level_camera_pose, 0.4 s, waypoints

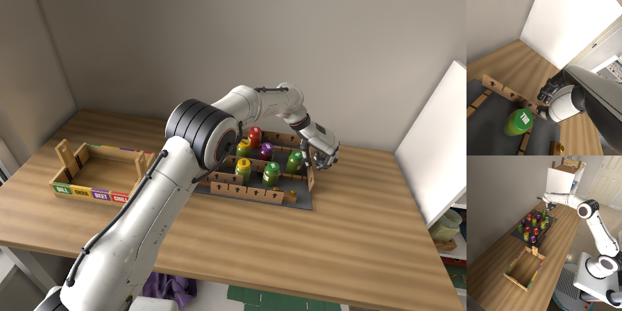R 341 650 701, 8 100 0, 99 -8 -15, 12, tips 21 50 177, 33 83 178, 9 83 178, -14 57 94, -30 55 85. Base. Camera 743, 5 67 74, 100 -7 0
R585662425508600500599492485012t500500500i500500500m500500500r500500500l500500500 B500500500

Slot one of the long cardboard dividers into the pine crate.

R585669425508600500599492485012m500501501l501500500
